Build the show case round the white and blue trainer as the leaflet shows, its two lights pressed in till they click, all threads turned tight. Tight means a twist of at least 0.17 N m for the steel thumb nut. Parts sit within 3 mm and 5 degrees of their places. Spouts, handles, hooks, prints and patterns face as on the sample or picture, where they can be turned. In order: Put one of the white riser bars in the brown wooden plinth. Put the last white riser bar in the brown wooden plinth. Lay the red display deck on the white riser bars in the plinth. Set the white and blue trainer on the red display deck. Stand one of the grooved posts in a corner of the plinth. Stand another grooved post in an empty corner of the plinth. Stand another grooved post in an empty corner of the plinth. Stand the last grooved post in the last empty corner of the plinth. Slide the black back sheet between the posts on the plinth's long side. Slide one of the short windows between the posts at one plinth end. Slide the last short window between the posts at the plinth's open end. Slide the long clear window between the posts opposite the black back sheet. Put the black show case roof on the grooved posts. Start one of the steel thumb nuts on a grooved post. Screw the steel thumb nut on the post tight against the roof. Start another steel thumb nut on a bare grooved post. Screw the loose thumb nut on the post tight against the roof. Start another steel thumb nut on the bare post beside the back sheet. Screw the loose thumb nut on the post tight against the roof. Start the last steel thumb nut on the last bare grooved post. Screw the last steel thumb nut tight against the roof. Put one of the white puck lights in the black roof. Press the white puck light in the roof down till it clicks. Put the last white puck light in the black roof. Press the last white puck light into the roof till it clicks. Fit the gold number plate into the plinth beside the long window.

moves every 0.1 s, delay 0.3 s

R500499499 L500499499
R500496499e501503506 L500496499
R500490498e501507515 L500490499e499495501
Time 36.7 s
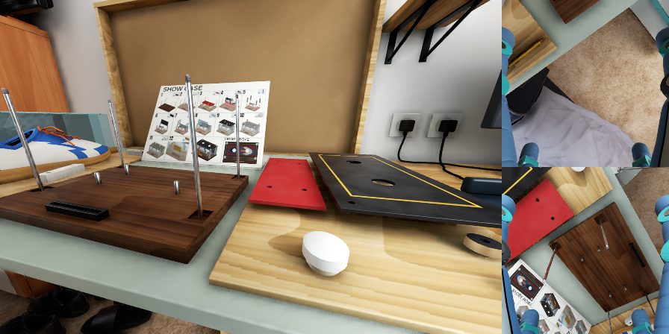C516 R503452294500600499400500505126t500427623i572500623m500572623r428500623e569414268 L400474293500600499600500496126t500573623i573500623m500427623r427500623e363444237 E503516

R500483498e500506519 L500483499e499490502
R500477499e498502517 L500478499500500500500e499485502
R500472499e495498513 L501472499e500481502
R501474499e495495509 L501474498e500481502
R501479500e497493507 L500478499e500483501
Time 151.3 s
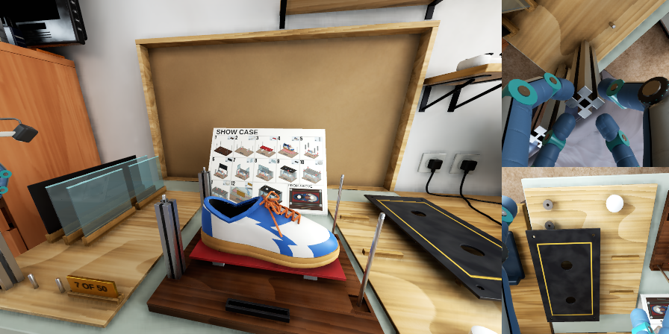C517 R598504278500600500441500581126t500429623i596500608m500571623r404500609e643465224 L388537307500600499599500487030t500522622i521500622m500479622r479500622e359455247 E512517

hold
Lt500496500i497500500m500503500r503500500
Lt500495500i496500500m500504500r504500500
Lt500495500i496500500m500504500r505500500
Lt500495500i496500500m500504500r504500500
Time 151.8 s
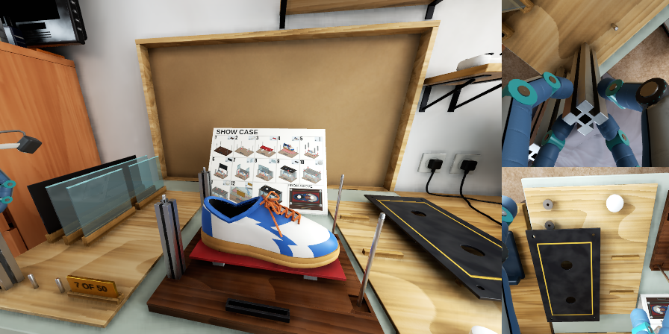C517 R598504278500600500441500581126t500429623i596500608m500571623r404500609e643465224 L388541306500600499599500487031t500522623i522500623m500478623r478500623e359457248 E512517

Lt500495500i496500500m500504500r505500500
Lt500500499i496500500m500500501r505500500
Lt500496498i495500498m500506498r505500498
Lt500488494i485500492m500517491r516500491
Lt500481489i475500484m500526483r525500483
Lt500480488i473500482m500527482r527500482
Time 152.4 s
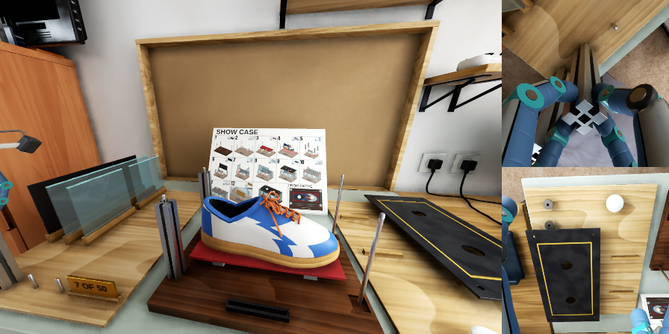C517 R598504278500600500441500581126t500429623i596500608m500571623r404500609e643465224 L388541306500600499599500487021t500516623i517500624m500482624r483500624e359457248 E512517

Li474500483m500526483r526500483
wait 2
L499488500
L499477499
L500466499
L500459499
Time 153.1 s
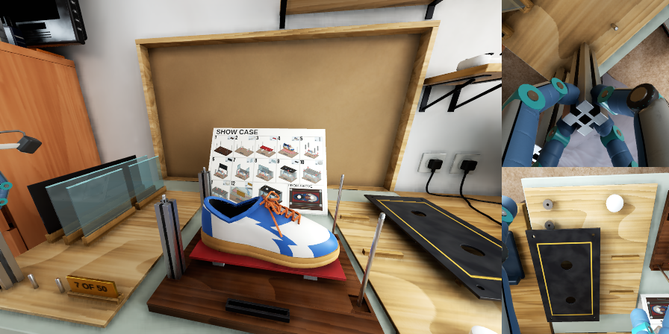C517 R598504278500600500441500581126t500429623i596500608m500571623r404500609e643465224 L388541306500600499599499487017t500515623i515500622m500485622r485500622e359457248 E512517

L500456500
L500456500
L500457499
L500458499
L500458499
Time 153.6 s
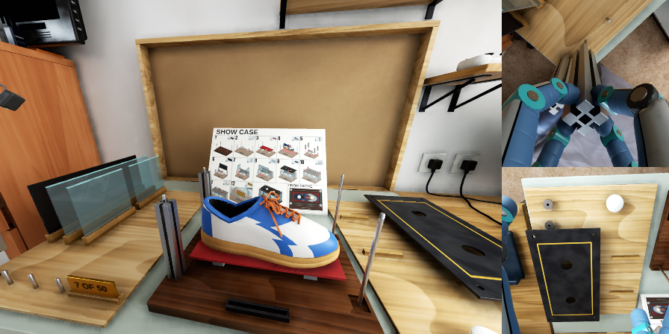C517 R598504278500600500441500581126t500429623i596500608m500571623r404500609e643465224 L388521307500600500599500487017t500515623i515500622m500485622r485500622e360452243 E512517

L500459500e499502501
L500467499
L500476499
L500487499
hold
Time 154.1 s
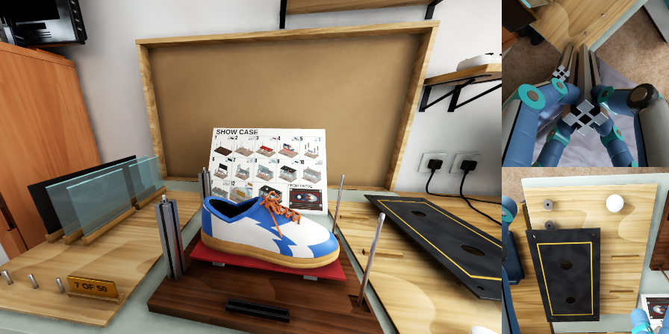C517 R598504278500600500441500581126t500429623i596500608m500571623r404500609e643465224 L388499306500600500599500487017t500515623i515500622m500485622r485500622e360450240 E512517

hold
hold
hold
B500500499
B500500490
B500500473
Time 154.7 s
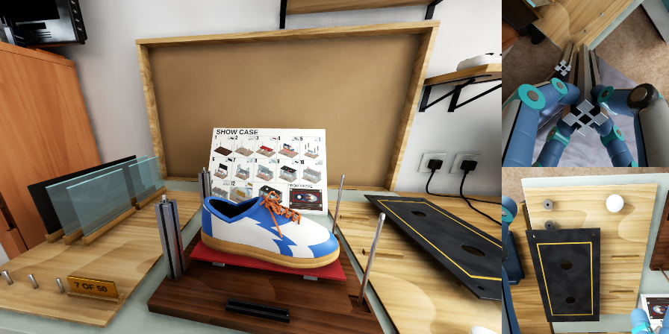C517 R598504278500600500441500581126t500429623i596500608m500571623r404500609e643465224 L388495306500600499599500487017t500515623i515500622m500485622r485500622e360450241 E512517

R501499498500501501500 L501499500i475501484r526501483 B500500455
Li475501484m500525485r526501483 B500499446
Li475501484r526501483 B500497443
Li475501484r526501483 B500496451
L500498500i475501483m500525484r526501482 B500495468
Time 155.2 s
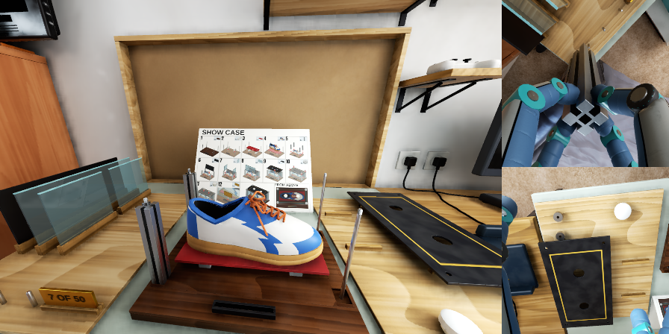C517 R598504277500600500442500581126t500429623i596500608m500571623r404500609e643465227 L388495307500600500599500487017t500515623i515500622m500485622r485500622e360451238 E512517

Li475501483r526501482 B500493487
R499499500 L499498499i475502483r526502482
L498498497i475502484r526502483
Li475502484r526502483
Li475502484r526502483
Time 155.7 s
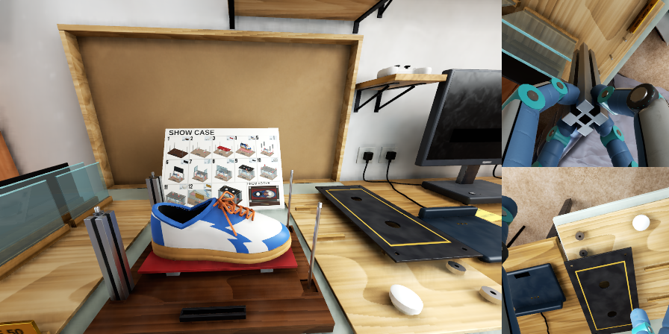C517 R598504277499600500442500581126t500429623i596500608m500571623r404500609e643465223 L388495307500600499599500487017t500515623i515500622m500485622r485500622e360451241 E512517

Li475502484r526502483
Li475502484r526502483
Li475502484r526502483
Li475502484r526502483
Li475502484r526502483
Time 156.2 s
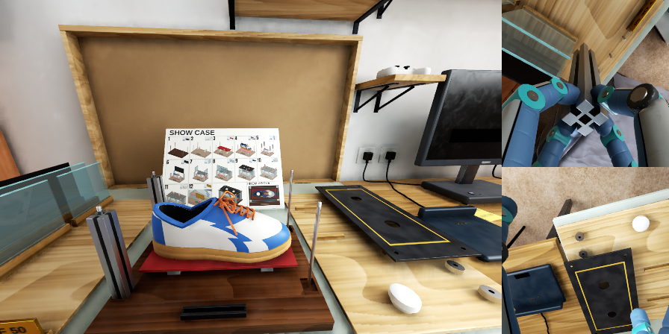C517 R598504278500600500442500581126t500429623i596500608m500571623r404500609e643465224 L388495306500600499599500487017t500515623i515500622m500485622r485500622e360451241 E512517

L502498499500499500500i475502484r526502483 B500500500
L511497499500496500500i475502484r526502483
L523496498500493500500i475502484r526502483
L536496500500489500500i475502484r526502483
L546495500500485500500i475502484r526502483
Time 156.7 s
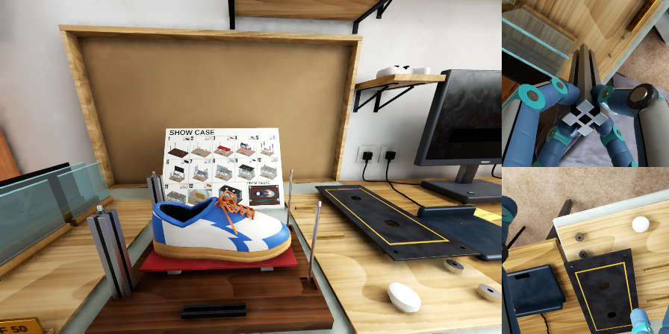C517 R598504278500600500442500581126t500429623i596500608m500571623r404500609e643465224 L388495306500600499599500488017t500515623i515500622m500485622r485500622e360450241 E512517

L550494498500483500500i475502484r526502483
L550493498500482499500i475502484r526502483
L550494499500482499500i475502484r526502483
R500499500 L549494499500482500500i475502484r526502483
L548494498500482500500i475502484r526502483e522501540
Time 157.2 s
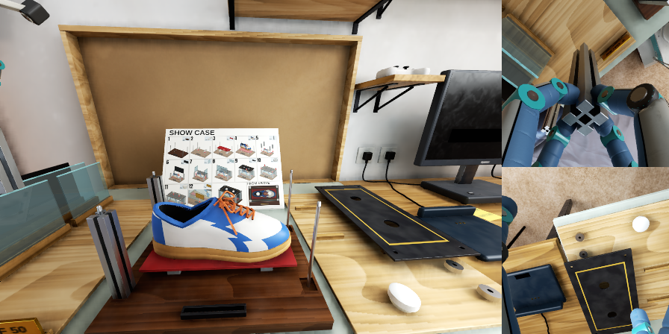C517 R598504278500600500442500581126t500429623i596500608m500571623r404500609e643465224 L411493306500600500599500514017t500515623i515500622m500485622r485500622e362453253 E512517

L547494498500482499500i475503484r526502483
L546494498500482499500i475503484r526503483
L546494498500482500500i475503484r526503483
L546495499500482500500i475503484r526503483
L546495499500482500500i475503484r526503483
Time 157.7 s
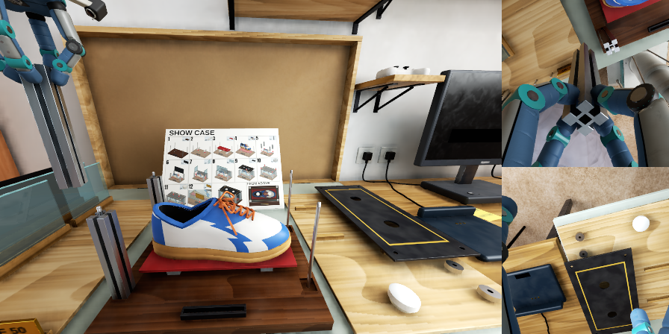C517 R598504278500600500442500581126t500429623i596500608m500571623r404500609e643465224 L435491306500600500591500543017t500515623i515500622m500485622r485500622e372455276 E512517

L546494498500482500500i475503484r526503483
L546494498500482499500i475503484r526503483e540489521
L546494498500482499500i475503484r526503483
L545494498500482500500i475503484r526503483
L546495498500482500500i475503484r526503483
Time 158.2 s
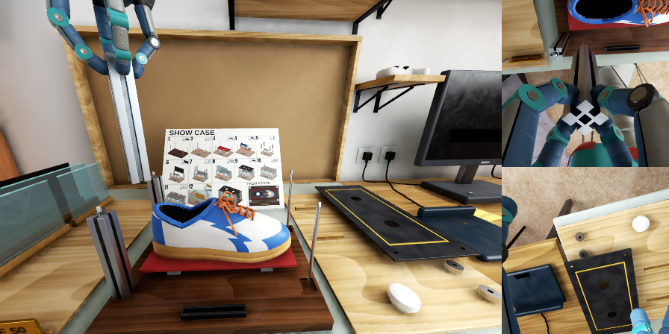C517 R598504278500600500442500581126t500429623i596500608m500571623r404500609e643465224 L463488306499600500569501573017t500515623i515500622m500485622r485500622e393453294 E512517

L547494499500482500500i475503484r526503483
L547494499500482500500i475503484r526503483
L548494498501482499500i475503484r526503483
L549494498501483499500i475503484r526503483
L549494498500483500500i475503484r526503483
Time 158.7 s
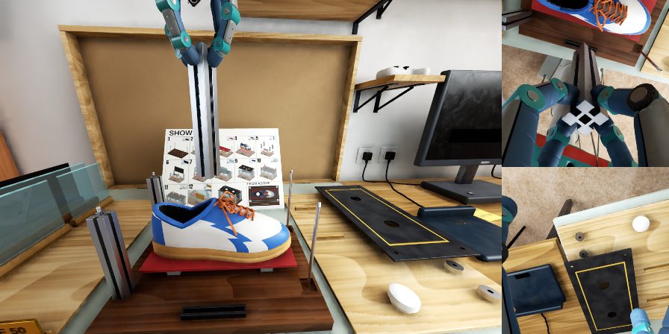C517 R598504278500600500442500581126t500429623i596500608m500571623r404500609e643465224 L489486306499600499540501591017t500515623i515500622m500485622r485500622e417448302 E512517

L550494498500482500500i475503484r526503483
L549498498500483500500i475503484r526503483
L540510498501487499500i475503484r526503483
L529521499501491499500i475503484r526503483
L515523500500495500500i475503484r526503483
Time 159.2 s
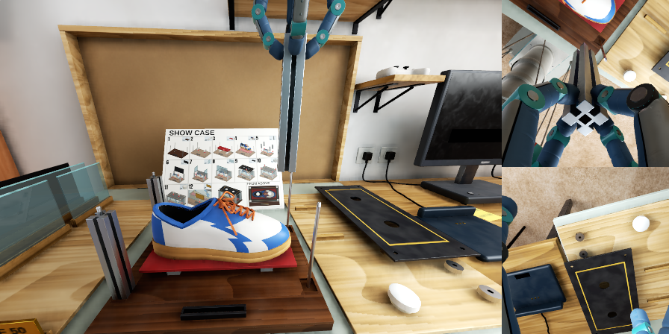C517 R598504278500600500442500581126t500429623i596500608m500571623r404500609e643465224 L516484306499600499508501600017t500515623i515500622m500485622r485500622e444443301 E512517

L505519499500498500500i475503484r526503483
L501509499i475503484r526503483
Li475503484r526503483
Li475504484r526503483
Li475504484r526504483
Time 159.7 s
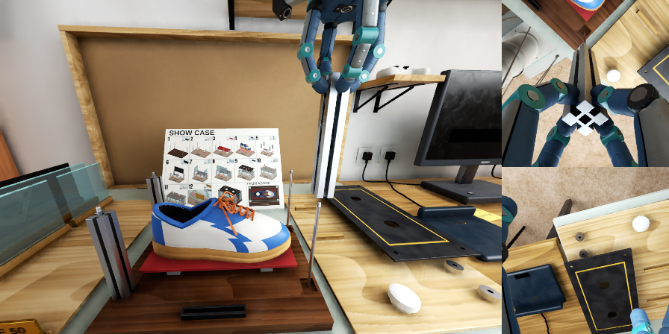C517 R598504278500600500442500581126t500429623i596500608m500571623r404500609e643465224 L527494306499600500496500600017t500515623i515500622m500485622r485500622e456447300 E512517

Li475504484m500524485r526504483
Li475504484r526504483
L499498498i475504484r526504483
Li475504484r526504483
Li475504484r526504483
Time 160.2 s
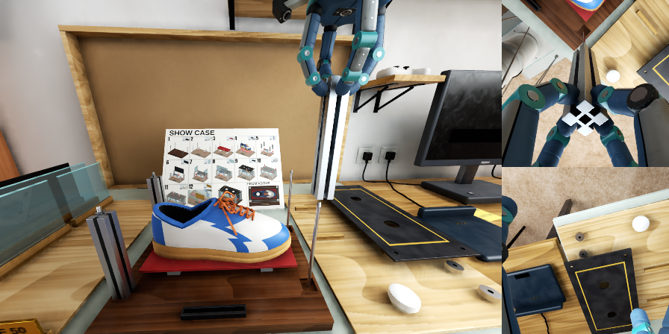C517 R598504278500600500442500581126t500429623i596500608m500571623r404500609e643465224 L527494306499600500496500600017t500515623i515500622m500485622r485500622e456448300 E512517

Li475504484r526504483
Li475504484r526504483
Li475504484r526504483
L499500499i475504484r526504483
L499502500500499500500i475504484r526504483
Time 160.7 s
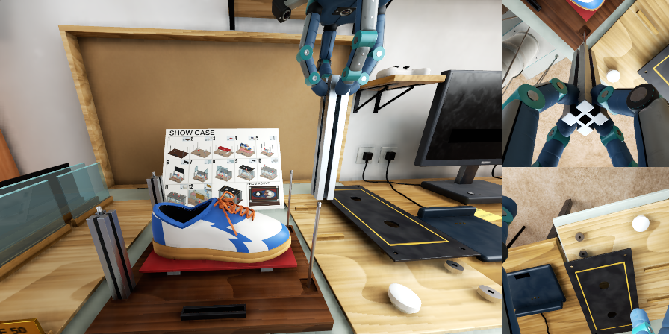C517 R598504278500600500442500581126t500429623i596500608m500571623r404500609e643465224 L527494305499600500496500600017t500515623i515500622m500485622r485500622e456447300 E512517

L499504501i475504484r526504483
L500505500i475504483r526504482
L500506499i475504483r526504482
L500506499i475504483r526504482
L500506499i475504483r526504482
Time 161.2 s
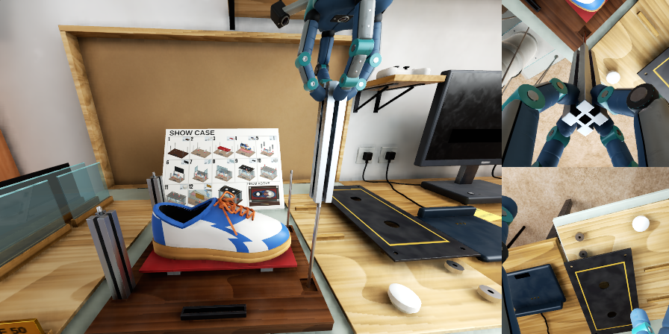C517 R598504278500600500442500581126t500429623i596500608m500571623r404500609e643465224 L527496306499600500495500600017t500515623i515500622m500485622r485500622e456448300 E512517

L500505499i475504483r526504482
L500503499i475504483r526504482
L499501499i475504483r526504482
Li475504483r526504482
Li475504483r526504482
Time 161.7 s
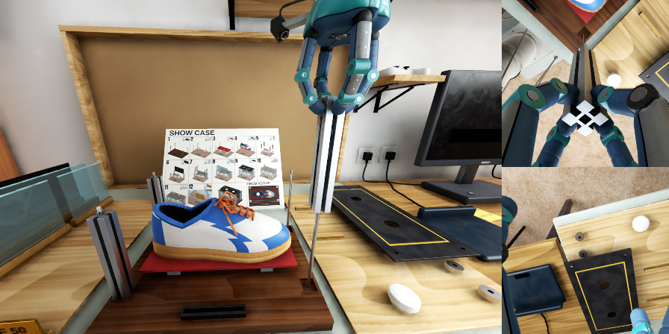C517 R598504278500600500442500581126t500429623i596500608m500571623r404500609e643465224 L527500306499600500495500600017t500515622i515500622m500485622r485500622e456450301 E512517

Li475504483r526504482
L500504499i475504483r526504482
L500513499i475504483r526504482
L500523499i475504483r526504482
L500532499i475504483r526504482
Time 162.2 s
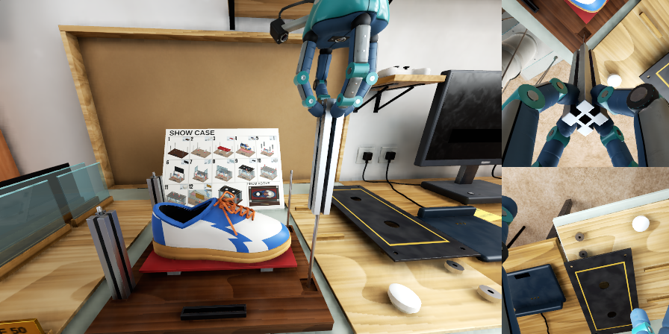C517 R598504278500600500442500581126t500429623i596500608m500571623r404500609e643465224 L527500306499600500495500600017t500515623i515500622m500485622r485500622e456451301 E512517

L500536499i475504483r526504482
L500538499i475504483r526504482
L500538499i475504483r526504482
L500537499i475504483r526504482
L500532499i475504483r526504482
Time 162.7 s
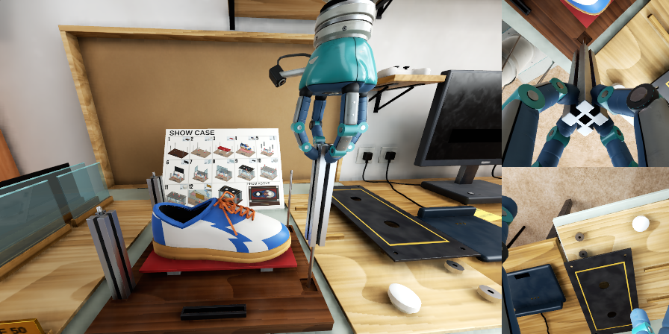C517 R598504278500600500442500581126t500429623i596500608m500571623r404500609e643465224 L527517306499600500495500600017t500514622i515500622m500485622r485500622e456458303 E512517

L500526499i475504483r526504482
L500518500i475504483r526504482
L500512500i475504483r526504482
L500509500i475504483r526504482
L500508500i475504484r526504483
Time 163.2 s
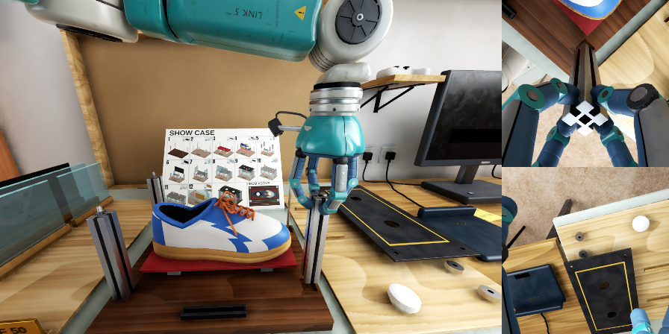C517 R598504278500600500442500581126t500429623i596500608m500571623r404500609e643465224 L527535305499600500495500600017t500514622i515500622m500484622r485500622e457468305 E512517

L500505500i475504484r526504483
Li475504483r526504482
Li475504483r526504482
Li475504484m500523486r526504483
Lt500482489i476503484r525503483
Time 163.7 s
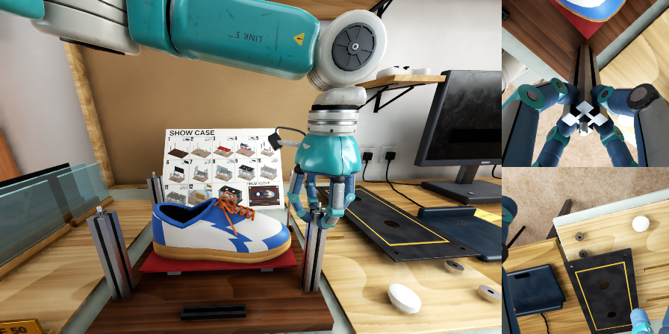C517 R598504278500600500442500581126t500429623i596500608m500571623r404500609e643465224 L527540305499600500495500600017t500514622i515500622m500484622r485500622e457471305 E512517

L500499500t500491496i488502494m500511495r513502494
Lt500501500i500500501m500500501r500500501
Lt500502500i501500500m500499500r499500500
Lt500503499i502500499m500498499r498500499
Lt500503500i503500499m500497499r497500499
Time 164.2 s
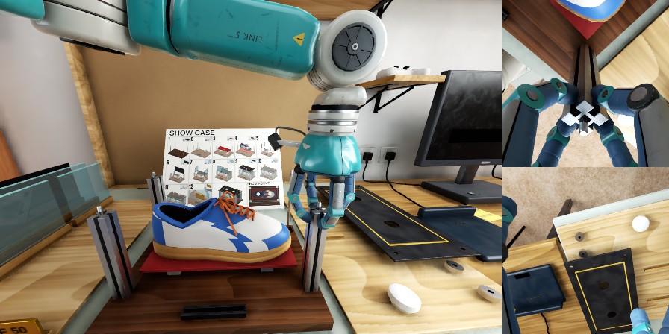C517 R598504278500600500442500581126t500429623i596500608m500571623r404500609e643465224 L527540305499600500495500600018t500515623i516500622m500484623r485500623e457471305 E512517

Lt500503500m500497500r497500500
Li503500500m500497500r497500500
Li501500500m500499500
Lr499500500
Lt500501500i501500500r499500500
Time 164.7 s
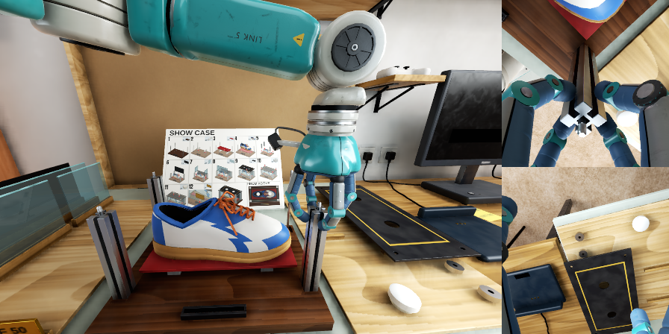C517 R598504278500600500442500581126t500429623i596500608m500571623r404500609e643465224 L527540306499600500495500600026t500519623i520500622m500480623r481500623e457471305 E512517

Li501500501m500499501
Lt500502501r499500501
Lt500502501i502500501m500498501r498500501
L500495499t500506500i505500500m500495500r495500500
L500489499t500505500r495500500
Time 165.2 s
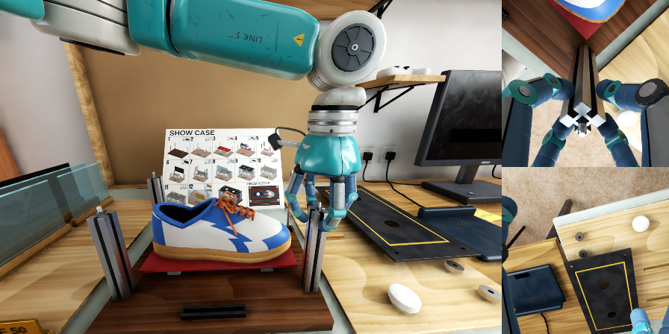C517 R598504278500600500442500581126t500429623i596500608m500571623r404500609e643465224 L527540306499600500495500600029t500521623i521500623m500478623r479500623e457471305 E512517

L499482499
L499477499
L500478499
L500482499
L499489499
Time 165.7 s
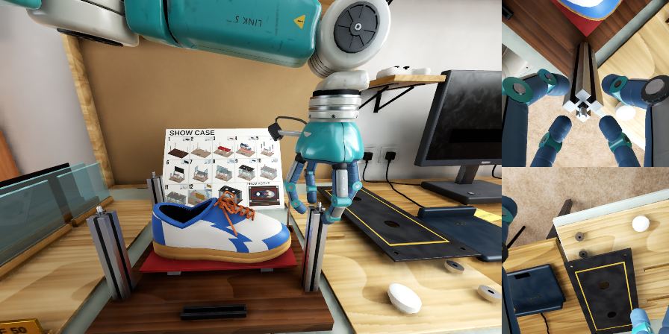C517 R598504278500600500442500581126t500429623i596500608m500571623r404500609e643465224 L527536306499600500495500600039t500526623i526500623m500474623r474500623e457469305 E512517

L499495499
hold
hold
hold
hold
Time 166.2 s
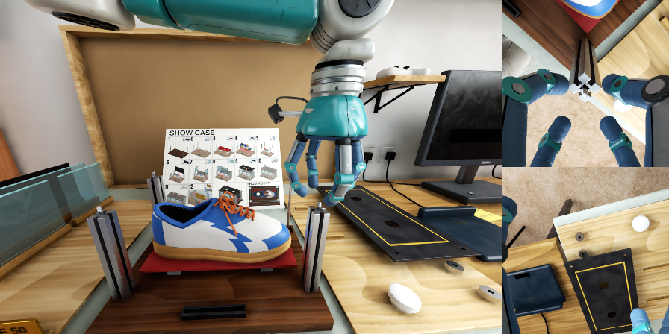C517 R598504278500600500442500581126t500429623i596500608m500571623r404500609e643465224 L527529305499600500495500600040t500527623i526500623m500473623r473500623e456465305 E512517

L501499500
hold
hold
hold
B500500504
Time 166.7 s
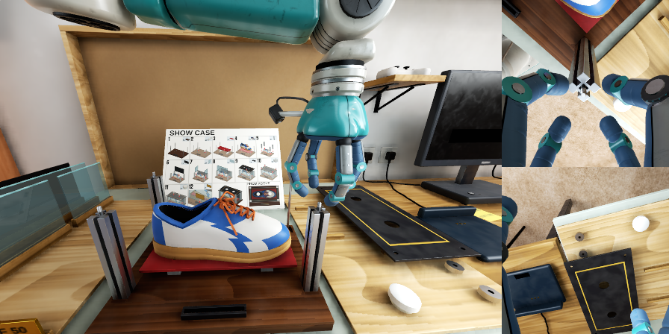C517 R598504278500600500442500581126t500429623i596500608m500571623r404500609e643465224 L527529306499600500495500600040t500527623i526500623m500473623r473500623e456465305 E512517

B500500513
B500500528
B500501541
R499499500 B500502552
L499499501 B500504560
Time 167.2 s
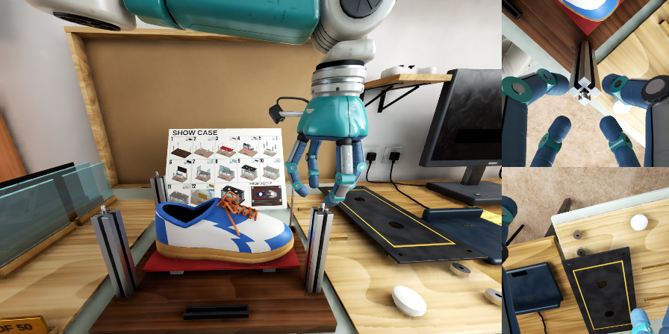C517 R598504278500600500442500581126t500429623i596500608m500571623r404500609e643465222 L527529306499600500495500600040t500527623i526500623m500473623r473500623e457465305 E512517

R499499501 B500505567
B500507571
B500510572
R500499501 B500512570
L499499500 B500514566
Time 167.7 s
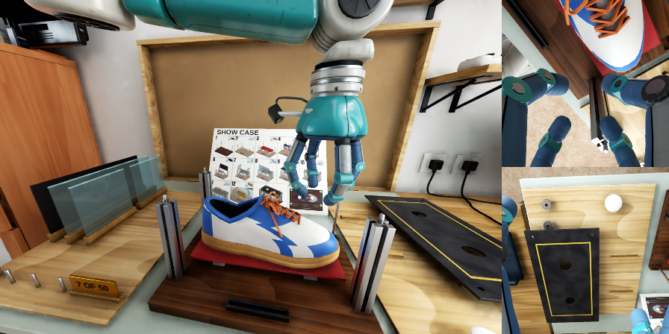C517 R597504278500600500442500581126t500429623i596500608m500571623r404500609e643466220 L527529306499600500495500600040t500527623i526500623m500473623r473500623e459465306 E512517

B500517559
R500499499 B500519549
R500499499 B500522540
L501499499 B501523531
B502524520
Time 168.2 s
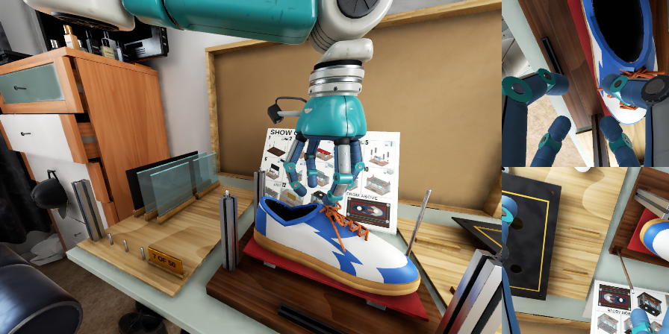C517 R597504278500600500442500581126t500429623i596500608m500571623r404500609e643466222 L527529306499600500495500600040t500527623i526500623m500473623r473500623e458465306 E512517

hold
R500498497
R500498497 L500498498
hold
hold
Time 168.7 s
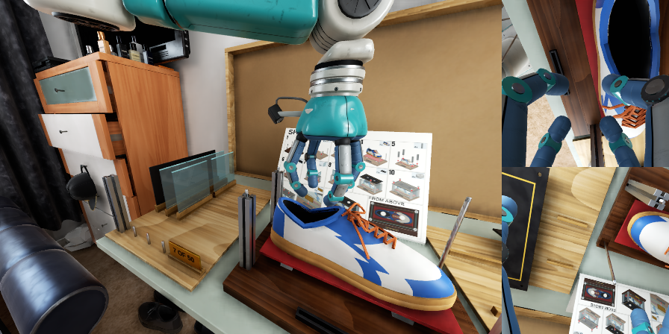C517 R597504278500600500442500581126t500429623i596500608m500571623r404500609e643465224 L527529306499600500495500600040t500527623i526500623m500473623r473500623e456465305 E512517

hold
B500500500 E498501
E483509
E455524
R501499498 L502499499 E423542
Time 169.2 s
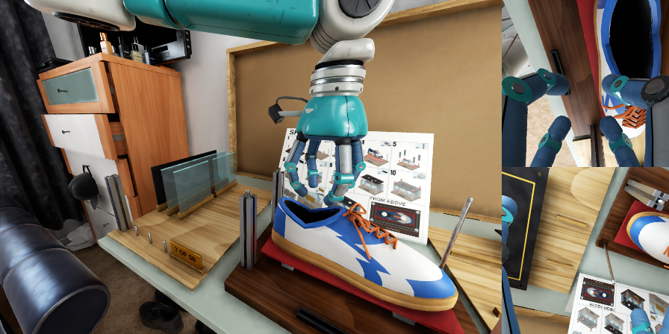C517 R597504278500600500442500581126t500429623i596500608m500571623r404500609e643465224 L527529306499600500495500600040t500527623i526500623m500473623r473500623e456465305 E512517

R503500498500501500500 L503500500500501500500 E401553
R501498496 E398554
E418544
R498498501500499500500 L498498500500499500500 E451527
hold
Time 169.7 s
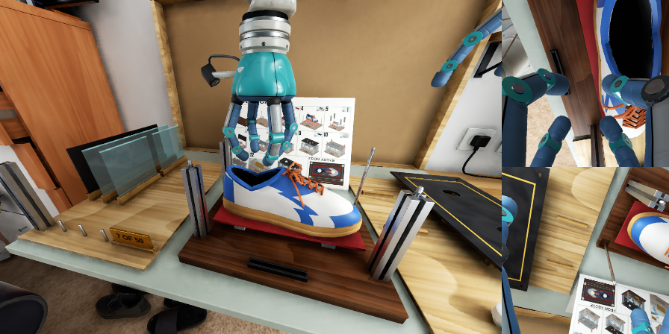C527 R576500305500600500419500559126t500429623i596500608m500571623r404500609e636461269 L500524309499600499463500593040t500527623i526500623m500473623r473500623e433461285 E493527

R499499500 L499499499
hold
hold
hold
hold
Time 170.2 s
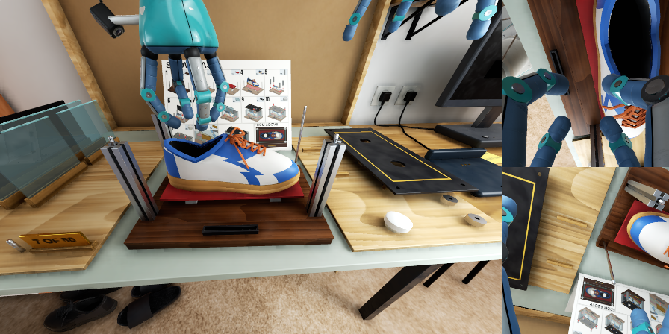C534 R555496321500600500408500538126t500429623i596500608m500571623r404500609e623458299 L481521307500600499443500582040t500527623i526500623m500473623r473500623e421458269 E480534

L490499497500498500500t500499500i499500500m500501500r501500500
R500499499 L478499494500495500500
L466500492500492500500
L457501490500489500500
L452502489500488500500
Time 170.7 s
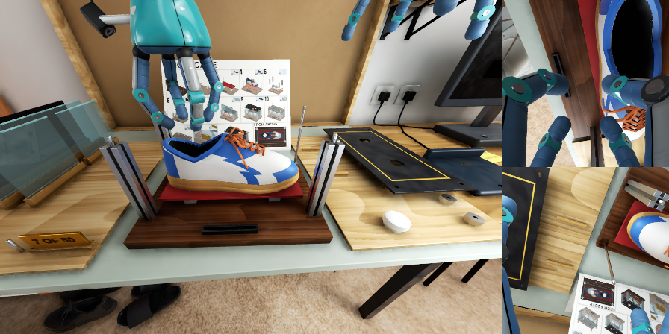C534 R555496321499600500408500538126t500429623i596500608m500571623r404500609e622458299 L477521307500600499441500581039t500526623i526500623m500474623r474500623e419457268 E479534

R500498499 L450501489500488500500
L450501489500487500500
L451501489500487500500
L450502489500488500500
L450501489500488500500
